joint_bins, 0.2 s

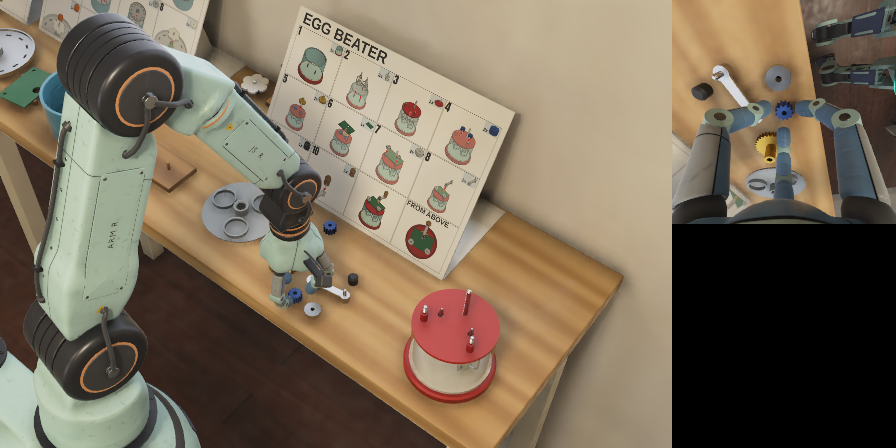R joints 10 6 137 3 28 -146, 295 -57 26, 0 0 -100, -69 73 0, 32, tips 0 -24 147, 21 12 146, -21 12 146. Torso joints 249. Base. Camera -312 -646 1170, 50 41 -76, 64 -77 0

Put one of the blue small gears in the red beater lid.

128 132 129 128 123 128 46 128 130 127 126 126 127 130 127 127 128 128 128 128
